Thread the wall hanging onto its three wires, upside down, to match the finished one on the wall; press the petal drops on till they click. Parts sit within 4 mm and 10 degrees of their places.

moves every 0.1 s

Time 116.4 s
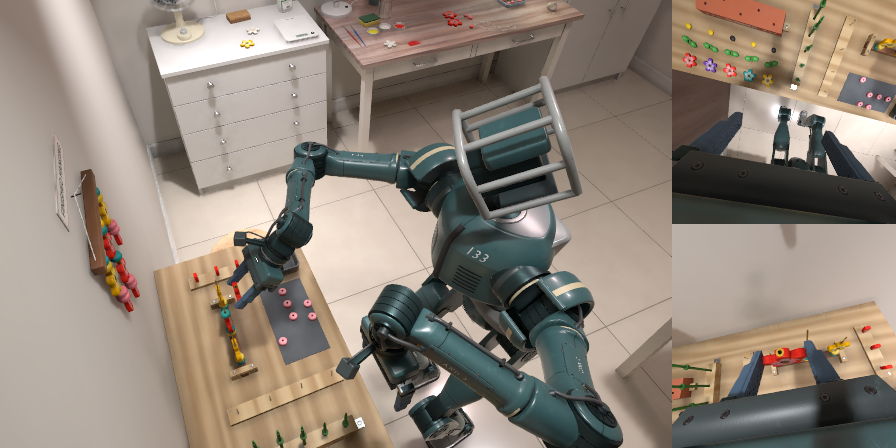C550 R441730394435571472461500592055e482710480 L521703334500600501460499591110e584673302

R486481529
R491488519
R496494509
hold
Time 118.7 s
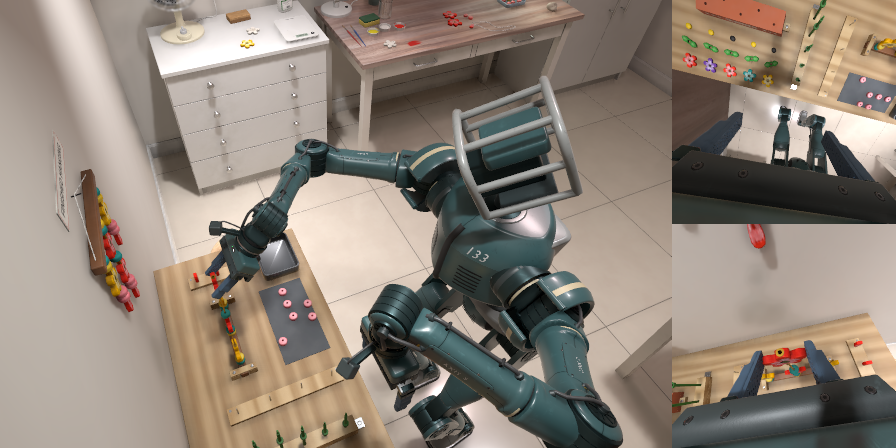C550 R429731398435571472461501592055e483710483 L521703334500600501460499591110e584673302

R500513500
R500524500
R500534500
R500539500e502515505
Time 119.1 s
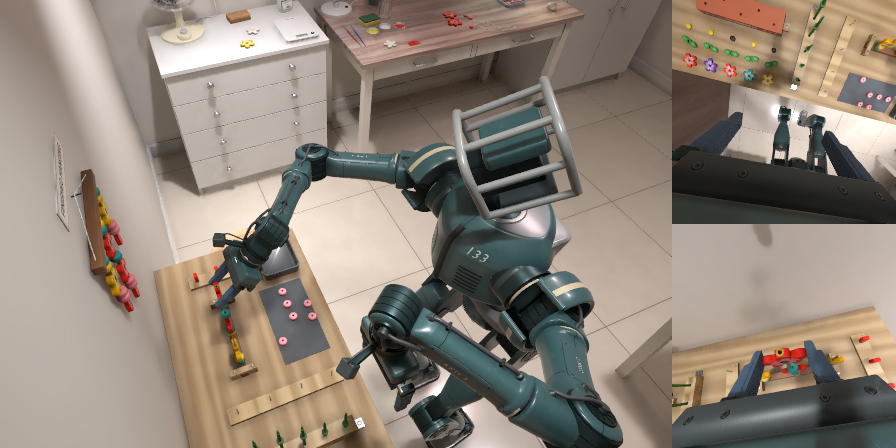C550 R429742397435571472461501592055e483715484 L521703334500600501460499591110e584673302

R500538500e502514504
R500528500e501510501
R500518500500500500513
R500508500
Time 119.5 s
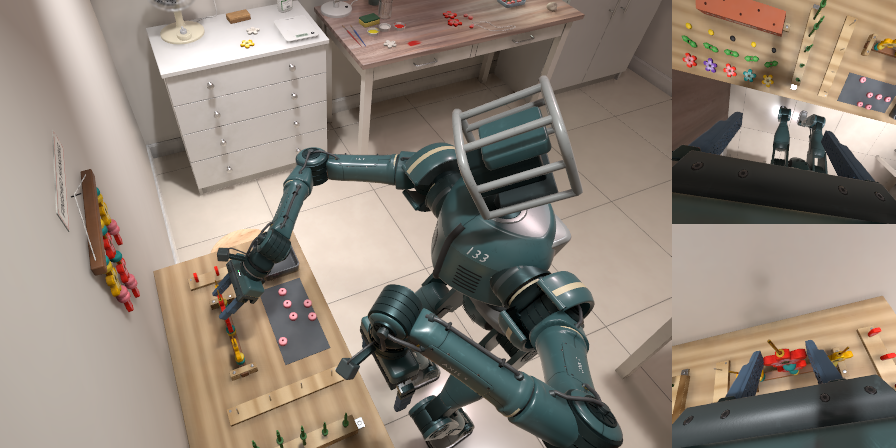C550 R429753397435571472461501592063e484720485 L521703334500600501460499591110e584673302

hold
hold
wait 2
R512500505
R524501509500500500463
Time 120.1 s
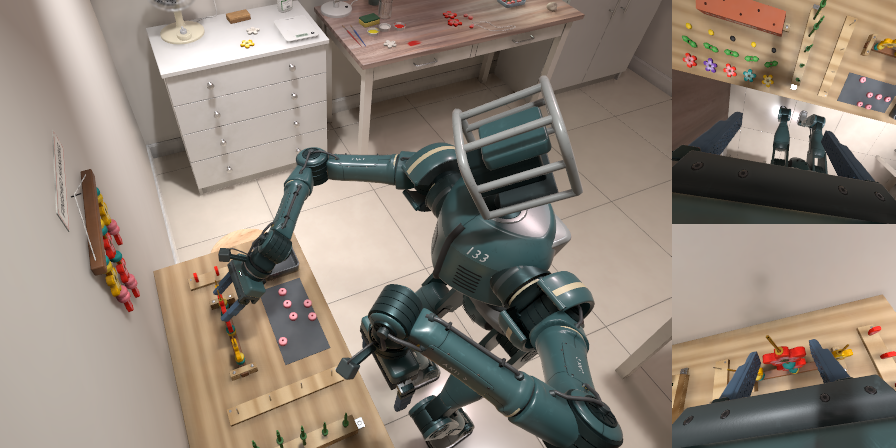C550 R431753398435571472461501592068e484720487 L521703334500600501460499591110e584673302

R531508508
R532517503
R531526496
R529533492
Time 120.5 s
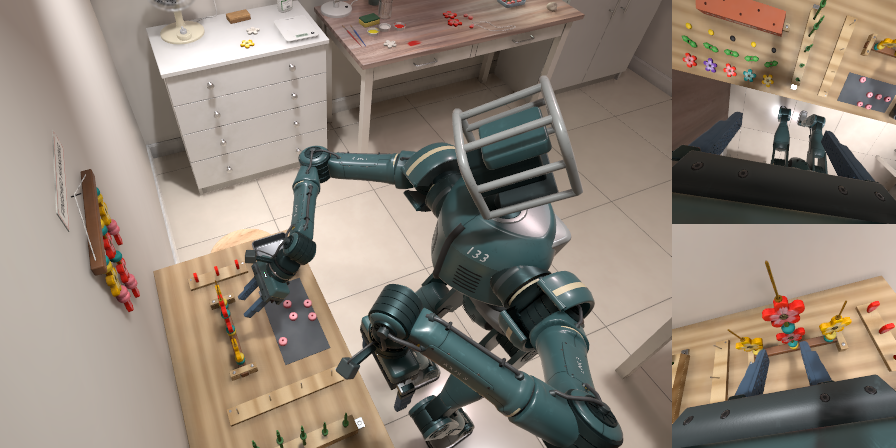C550 R444760400435571471461501592039e485724490 L521703334500600501460499591110e584673302

R529536489501500500500
R528535489
R527534489
R526532490
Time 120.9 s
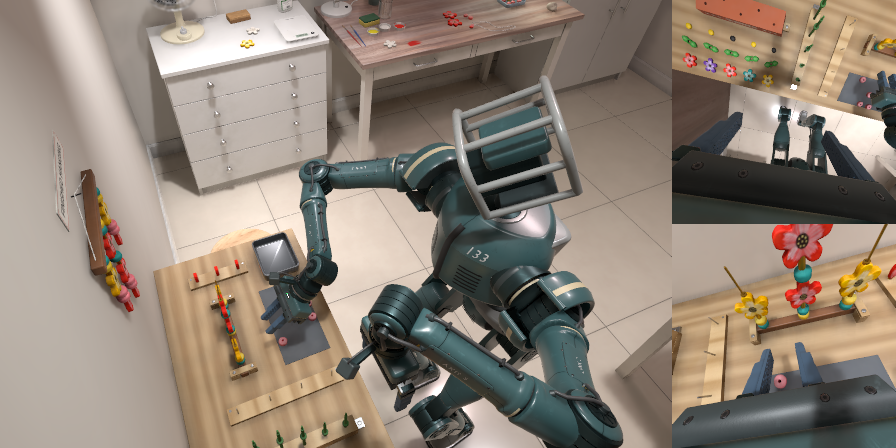C550 R457775395435571472461500592031e486732485 L521703334500600501460499591110e584673302

R520524492
R512516495
R506508498
hold
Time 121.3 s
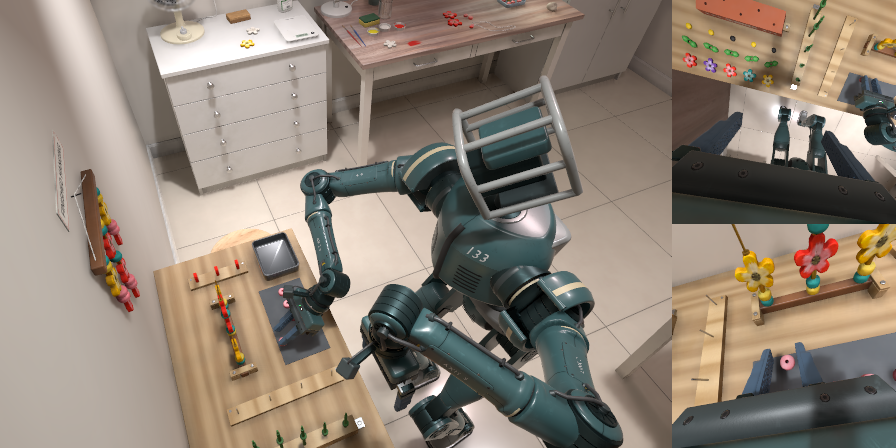C550 R463783393435571472461500592031e487737482 L521703334500600501460499591110e584673302

hold
hold
R500507500
R500515500
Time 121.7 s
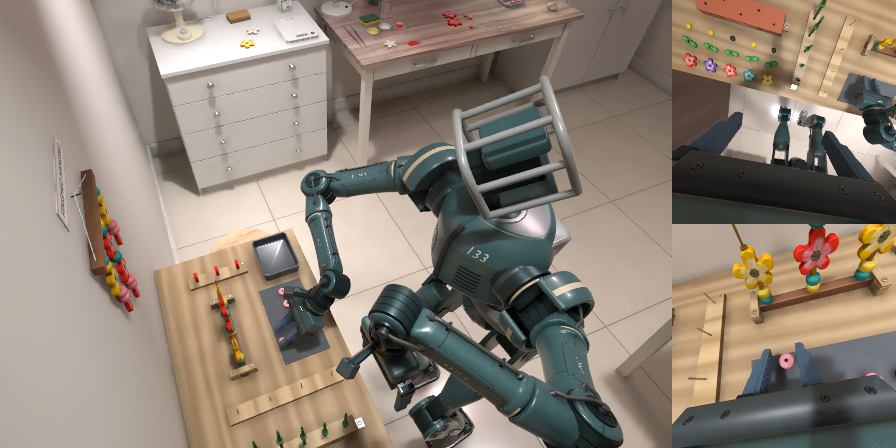C550 R463785393435571472461500592031e487737482 L521703334500600501460499591110e584673302

R500518500
R500516500500500500487
R500511500
hold
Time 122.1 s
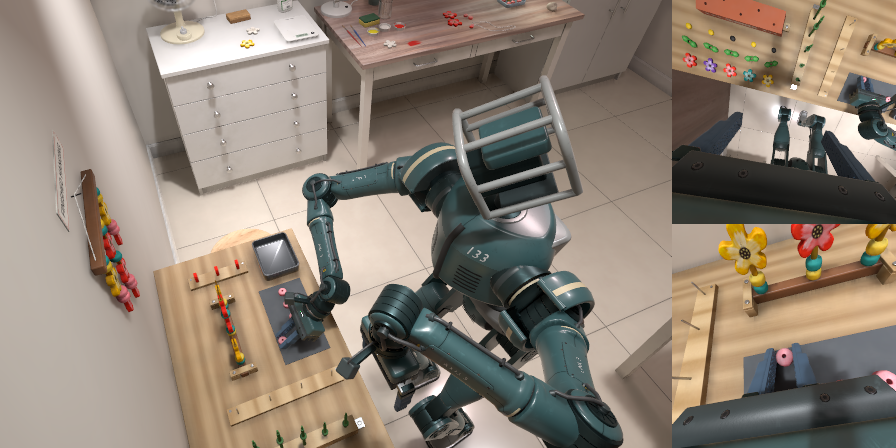C550 R463791393435571472461500592023e488740482 L521703334500600501460499591110e584673302

R500501499
R500501499500500500493
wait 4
R500494499
R499485499
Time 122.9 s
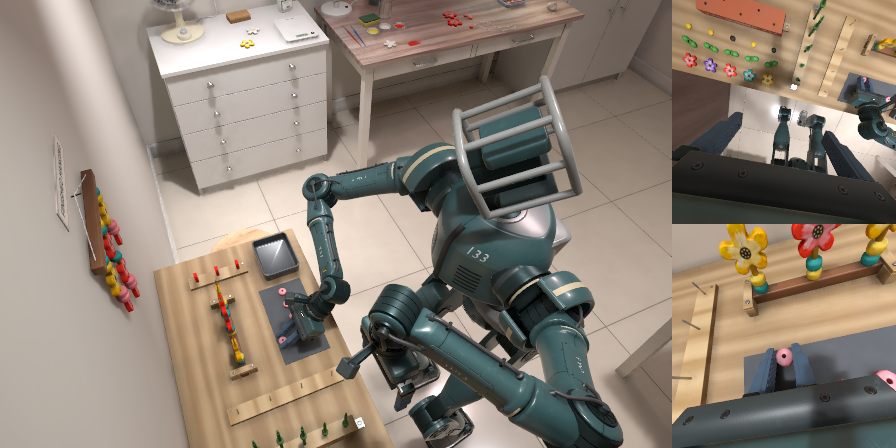C550 R463790393435571472461500592022e488740482 L521703334500600501460499591110e584673302

R495472497
R490463494
R484460491
R479460488
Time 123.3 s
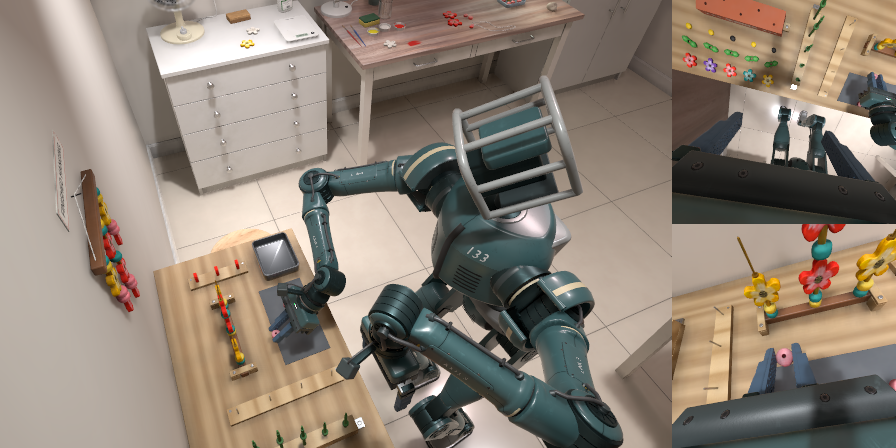C550 R459775391435571472461500592022e486733480 L521703334500600501460499591110e584673302

R477461487
R477460486
R477462486
R477465486
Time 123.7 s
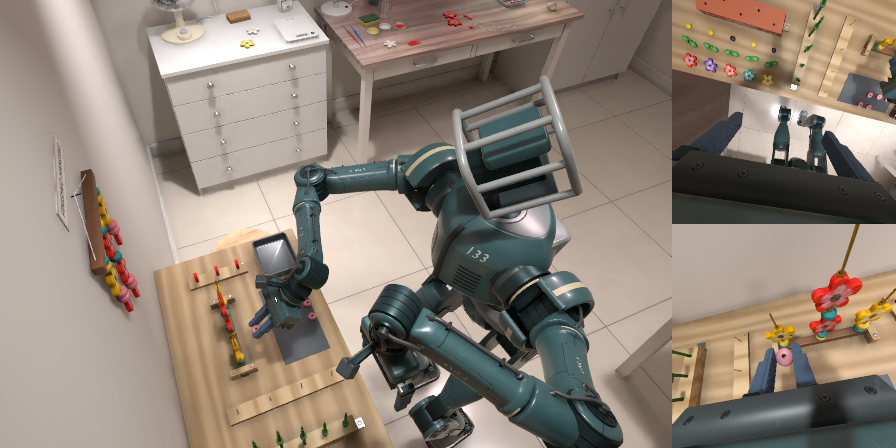C550 R449758384435571472461500592022e483725474 L521703334500600501460499591110e584673302

R482474488
R488484491
R494494495
hold
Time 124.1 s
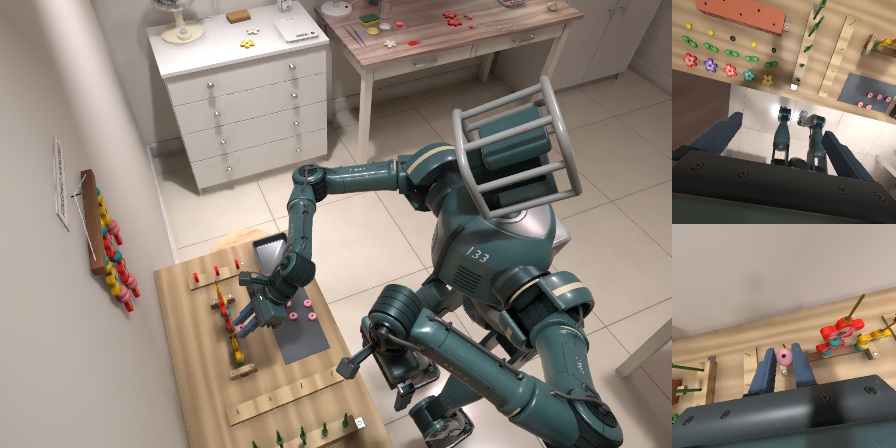C550 R443751380435571472461500592022e482721470 L521703334500600501460499591110e584673302

R500500500
hold
R499500500
R491501496
R485502493
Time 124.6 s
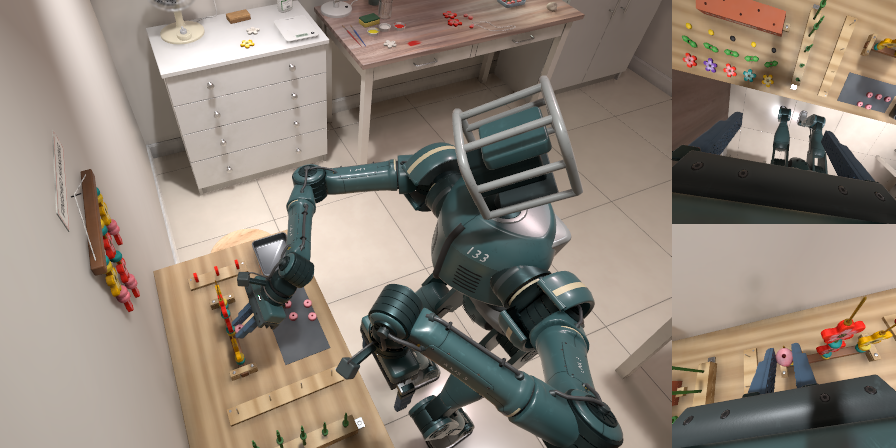C550 R441751380435571472461500592022e482721469 L521703334500600501460499591110e584673302

R487503494
R493503498
R497505499
R499508499
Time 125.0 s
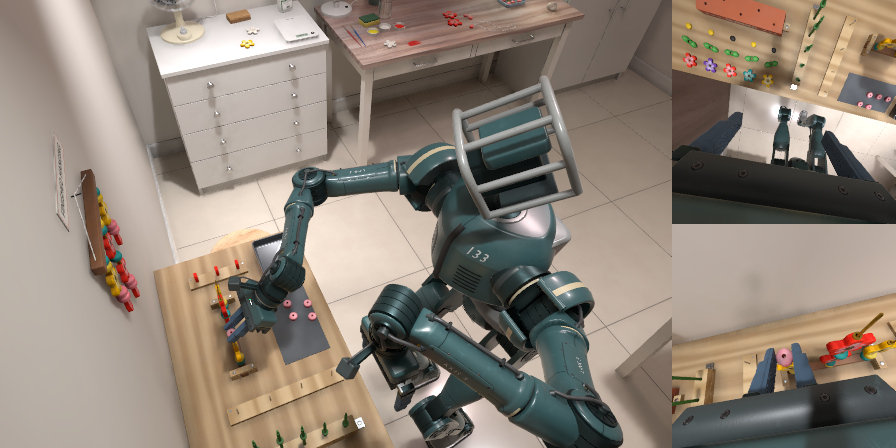C550 R438752378435571472461500592022e483721467 L521703334500600501460499591110e584673302

R500515499
R500521500
R500522500
R500519500500500500510
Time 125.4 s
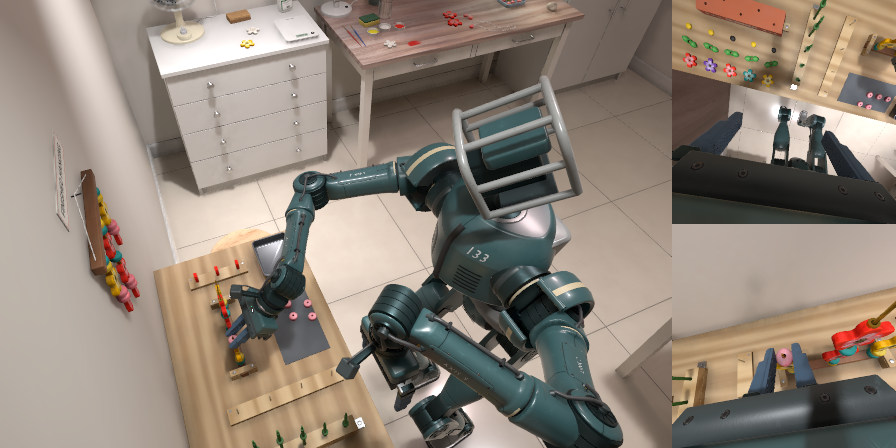C550 R438760378435571472461500592022e483725467 L521703334500600501460499591110e584673302

R500510500500500500509
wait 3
R500500500
hold
hold
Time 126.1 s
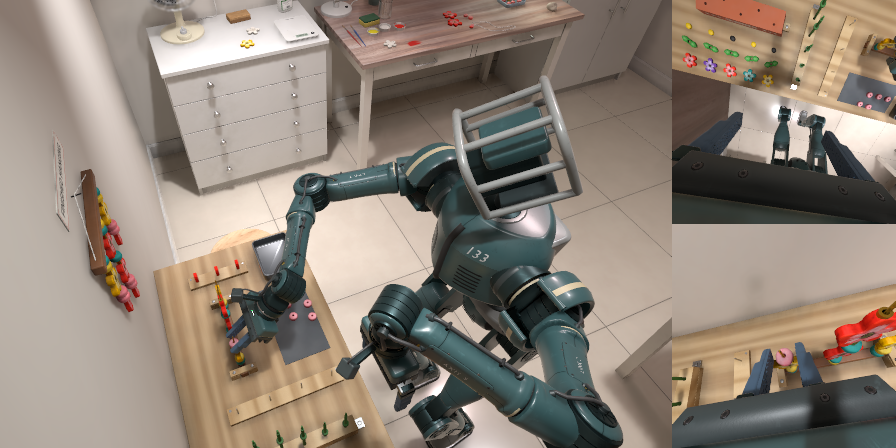C550 R438763378435571472461500592031e483726467 L521703334500600501460499591110e584673302

R512500505
R524501511e500499514
R530505518
R530511524
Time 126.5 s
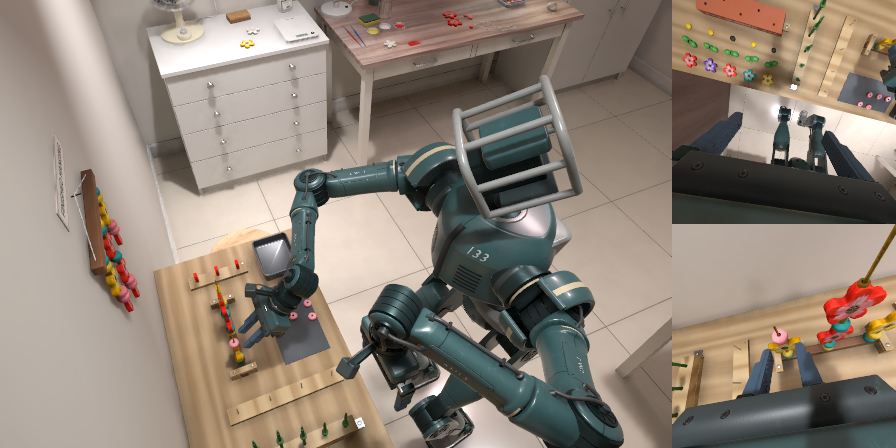C550 R446764382435570472461500592031e483726473 L521703334500600501460499592110e584673302

R528518530
R526522533
R525524534
R524525534
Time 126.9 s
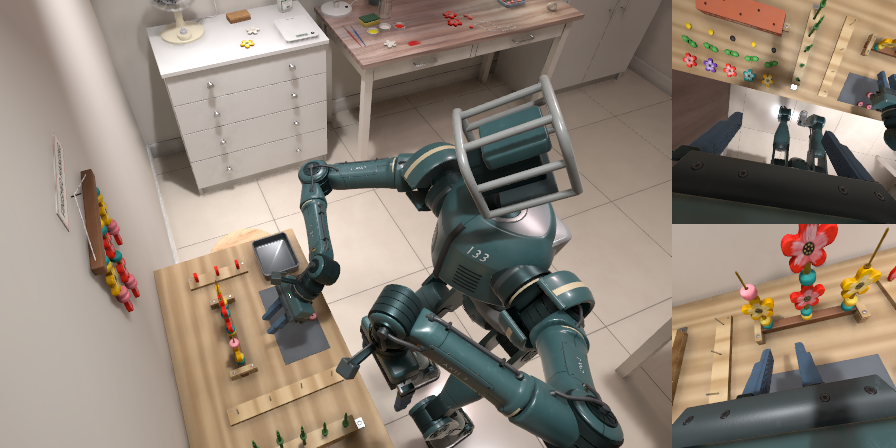C550 R458772396435571472461500592031e486731486 L521703334500600501460499591110e584673302

R524524533
R523522531
R517517524
R511512516
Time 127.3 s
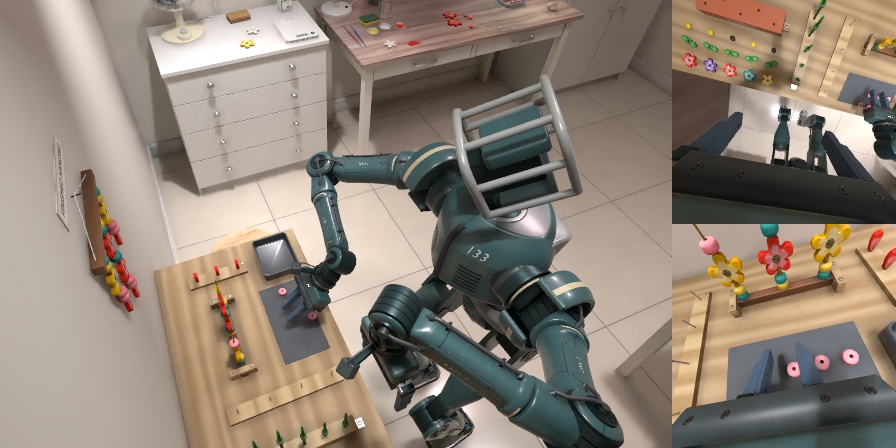C550 R467782410435571472461500592031e491735498 L521703334500600501460499591110e584673302

R506506508
hold
hold
hold
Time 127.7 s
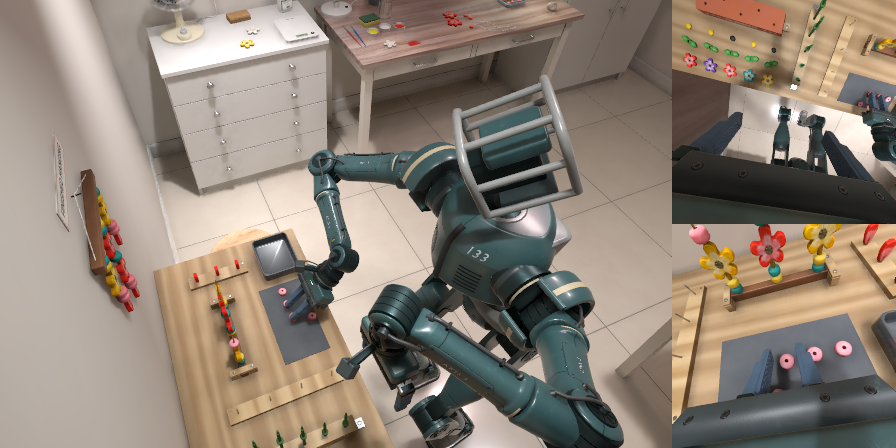C550 R469783412435571472461500592031e492735500 L521703334500600501460499591110e584673302

R500507499
R500515499
R500518500
R500516500500500500487
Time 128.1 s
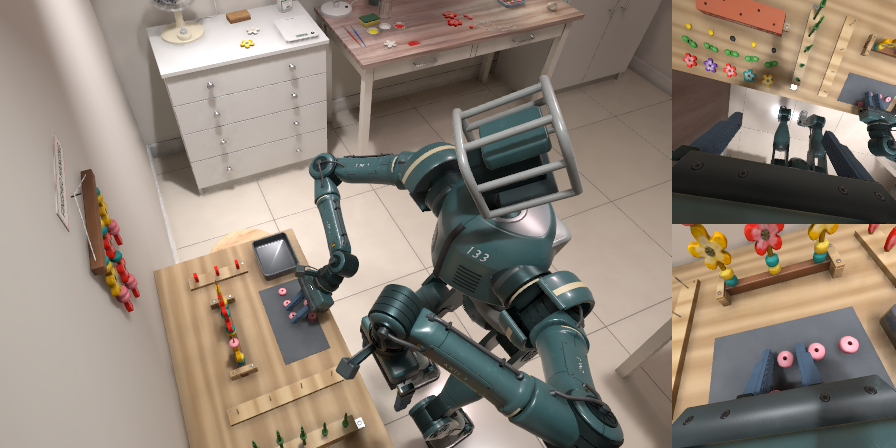C550 R469789411435571472461500592031e493737500 L521703334500600501460499591110e584673302

R501510500
R500504500
hold
hold
R500501500500500500493
R500501500500500500504
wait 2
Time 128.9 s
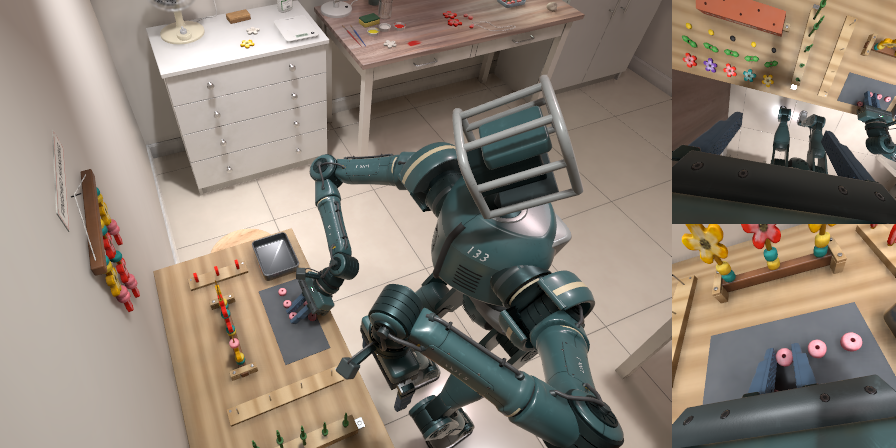C550 R469791411435570472461500592022e493738500 L521703334500600501460499591110e584673302

R500494500
R499486499
R493474494
R488466487
